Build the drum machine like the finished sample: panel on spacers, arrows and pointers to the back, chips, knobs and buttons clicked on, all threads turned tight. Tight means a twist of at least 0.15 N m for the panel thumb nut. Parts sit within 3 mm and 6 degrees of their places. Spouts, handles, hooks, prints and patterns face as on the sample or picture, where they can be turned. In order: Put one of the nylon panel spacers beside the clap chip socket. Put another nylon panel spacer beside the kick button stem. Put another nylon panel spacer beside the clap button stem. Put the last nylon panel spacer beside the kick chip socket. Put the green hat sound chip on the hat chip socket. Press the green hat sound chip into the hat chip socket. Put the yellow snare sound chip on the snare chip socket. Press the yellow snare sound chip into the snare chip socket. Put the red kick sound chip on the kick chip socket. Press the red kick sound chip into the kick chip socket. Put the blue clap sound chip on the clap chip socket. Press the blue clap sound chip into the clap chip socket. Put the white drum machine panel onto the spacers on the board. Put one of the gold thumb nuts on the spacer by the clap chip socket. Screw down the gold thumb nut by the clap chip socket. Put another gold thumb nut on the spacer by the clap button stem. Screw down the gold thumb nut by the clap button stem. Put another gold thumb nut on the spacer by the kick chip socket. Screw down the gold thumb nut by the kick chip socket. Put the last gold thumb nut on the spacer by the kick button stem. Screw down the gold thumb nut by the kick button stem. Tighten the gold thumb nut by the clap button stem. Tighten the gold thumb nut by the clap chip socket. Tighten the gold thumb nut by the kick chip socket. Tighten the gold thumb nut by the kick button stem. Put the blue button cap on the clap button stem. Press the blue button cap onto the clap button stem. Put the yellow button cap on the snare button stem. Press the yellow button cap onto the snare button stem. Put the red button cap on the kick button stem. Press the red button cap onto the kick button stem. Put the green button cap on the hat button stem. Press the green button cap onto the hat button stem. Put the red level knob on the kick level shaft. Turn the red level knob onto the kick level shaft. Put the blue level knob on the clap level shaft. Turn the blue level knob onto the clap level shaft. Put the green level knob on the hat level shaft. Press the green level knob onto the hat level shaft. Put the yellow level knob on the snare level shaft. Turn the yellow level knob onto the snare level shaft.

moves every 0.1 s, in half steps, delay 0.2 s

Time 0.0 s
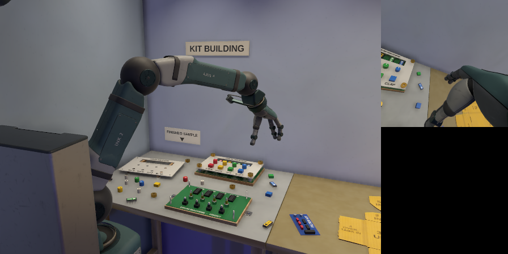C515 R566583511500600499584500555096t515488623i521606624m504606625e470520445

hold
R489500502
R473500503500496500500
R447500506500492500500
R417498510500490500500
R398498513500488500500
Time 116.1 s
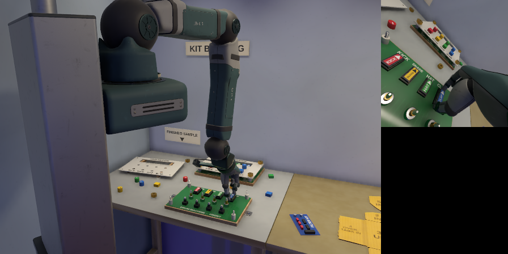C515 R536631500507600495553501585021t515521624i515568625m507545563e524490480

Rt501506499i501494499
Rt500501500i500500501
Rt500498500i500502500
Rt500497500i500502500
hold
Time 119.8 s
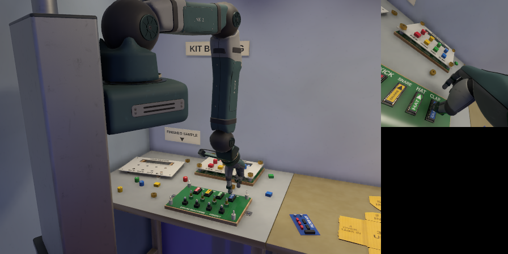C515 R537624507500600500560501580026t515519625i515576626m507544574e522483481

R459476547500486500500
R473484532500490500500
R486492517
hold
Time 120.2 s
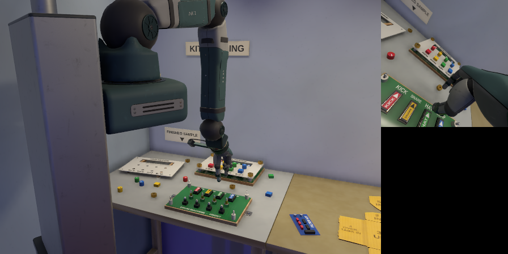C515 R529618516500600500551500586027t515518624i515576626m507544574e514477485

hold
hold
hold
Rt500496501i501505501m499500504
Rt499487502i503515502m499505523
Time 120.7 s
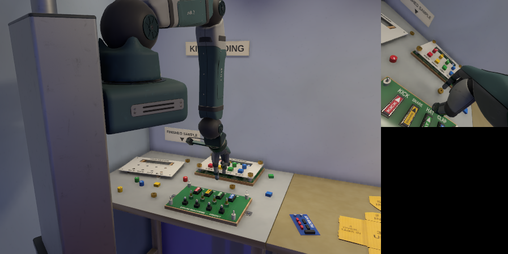C515 R528618517500600500550500586027t515518624i515576626m507544574e514477485

Rt500478501i505522500m498523542
Rt500476498i506521498m497554544
Rt500483497i506515497m499551527
Rm503540508
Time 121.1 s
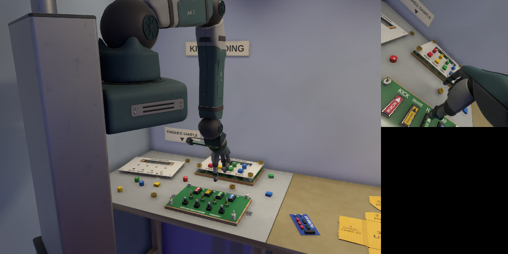C515 R528618517500600500550500586070t515497625i520598626m503566618e514477485

Rt500496499
Rm502508499
R499498502t500505501i500493501m501494499
R491492509500498500500t500511501i500485501m501489500
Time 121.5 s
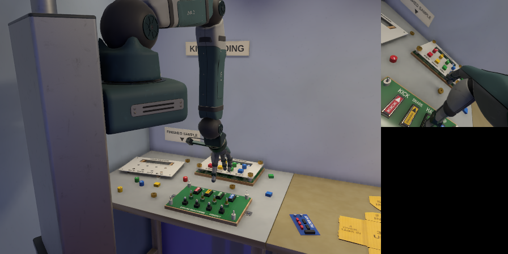C515 R528618517500600500550500586096t515488623i524605624m506605626e514477485

R481484521500496503500t500513501m500488500
R463486545500492503500t500512500i500489500m500488500
R444490568500486503500t500511500i500489500m500488500
R434496580502484504500t500512500i500489500m500488500
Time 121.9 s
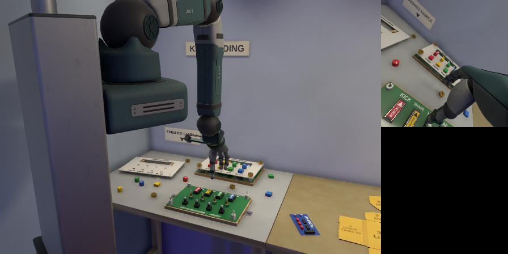C515 R522615524499600500546500589071t515503624i523588626m506590625e510475487

R430498583502484504500t500512500i500489500m500488500
R430500583502486504500t500511500i500489500m500488500
R430498583502486504500t500510500i500495500m500495500
R430498583502488504500t500502500i500495500m500495500
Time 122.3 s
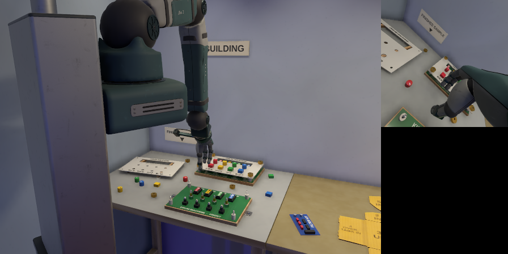C515 R509615540496600501537501593045t515516625i523575626m506576625e498476492

R430500583502488504500t500503500i500498500m500497500
R430500583502490504500t500503499i500497499
R430500583502490504500t501515497i500492498m500493498
R430500583501492506500t500504499i500498499m500497499
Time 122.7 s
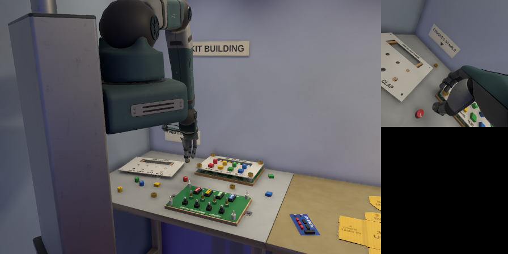C515 R492615560493600501527501596034t515522624i523570625m506571625e487481496

R430498583501492506500t500498501i500502501m500501501
R431498581502492504500m500503501
R435500574502492504500
R459500547m500501500
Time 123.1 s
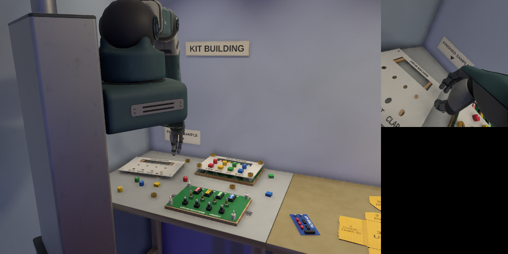C515 R479615576490599501522501598031t515524624i524570625m506570625e478489498

hold
R498498499
hold
hold
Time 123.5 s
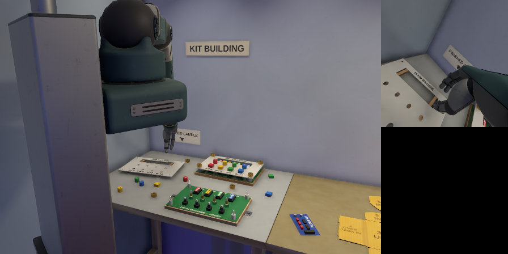C515 R474615582488599501520501598033t515523625i524570626m506571625e475493498

R500500500
hold
hold
Re501502498
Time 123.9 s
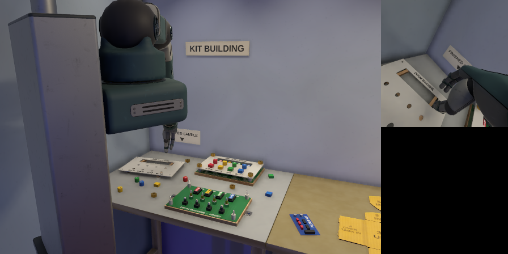C515 R474615582488599501520501598033t515523625i524570626m506571625e475493498

Re501502498
Re501500498
Re500500497
Re500500497
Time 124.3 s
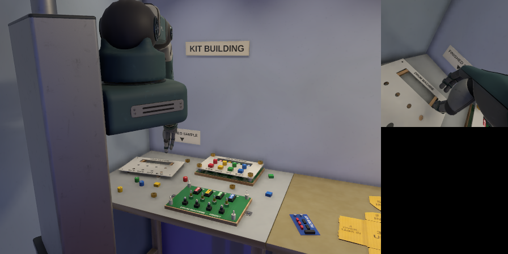C515 R474615582488599501520501598033t515523625i524570626m506571625e475493498

Re500500497
Re500500497
Re500502497
Re502502497
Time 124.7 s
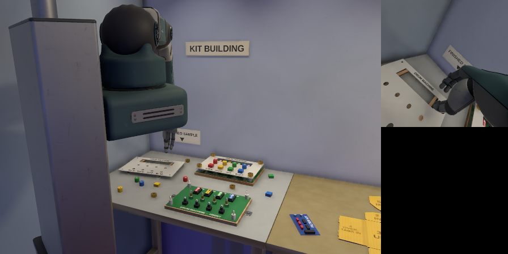C515 R474615581488599501520501598033t515523625i524570626m506571625e475493498

R501498498e501502496
Re499502494
Re499504494
Re499504494
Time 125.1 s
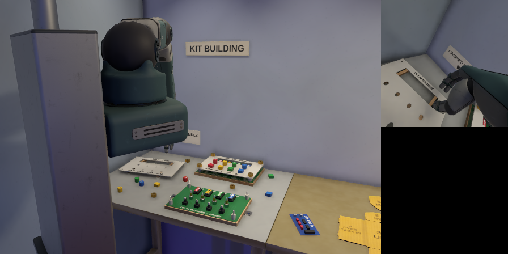C515 R474615581489599502520501598033t515523625i524570626m506571625e475493497

Re499504494
Re499506494
Re500506493
Re499508492
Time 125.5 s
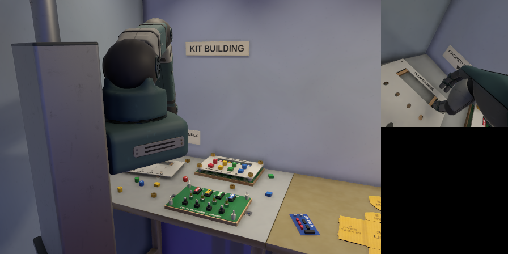C515 R474614582489599502520501598033t515523625i524570626m506571625e475494496

Re500508490
Re500508490
Re500508490
Re500510490
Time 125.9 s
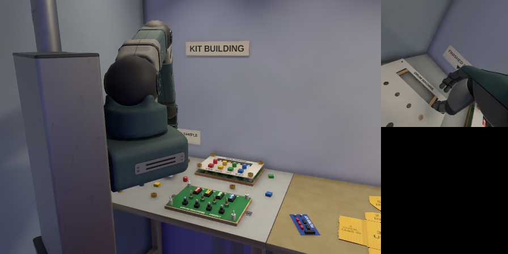C515 R474614582489599502520501598033t515523625i524570626m506571625e475496494

Re498510489
Re499512487
Re499512487
Re499512487
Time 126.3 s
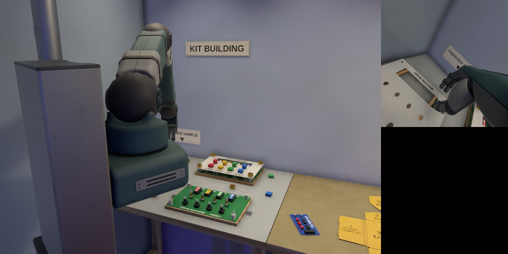C515 R474615581489599502520501598033t515523625i524570626m506571625e475498491

Re499514487
Re499516487
Re499516487
R500500500e499514487
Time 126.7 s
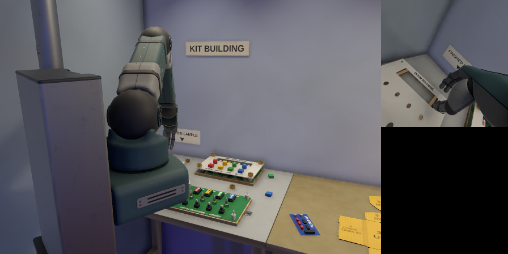C515 R474615582489599501520501598033t515523625i524570626m506571625e475501488

Re500514490
Re499512492
Re500510493
hold
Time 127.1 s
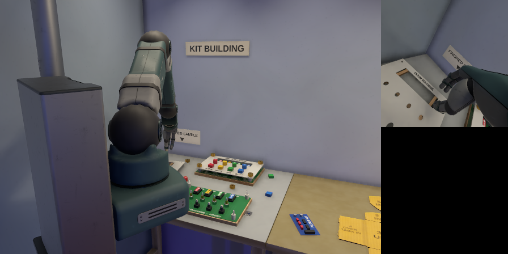C515 R474615582489599502520501598033t515523625i524570626m506571625e475504486

Re501506496
R500502500
Re500506497
hold
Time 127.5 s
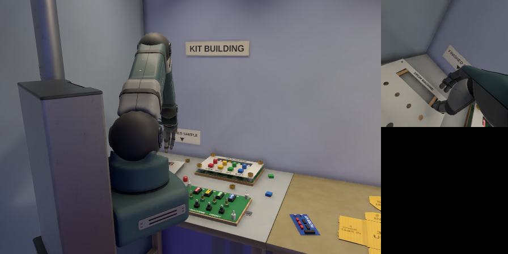C515 R474615581489599501520501598033t515523625i524570626m506571625e475505485

hold
hold
hold
R492500511
R481502523499498502500
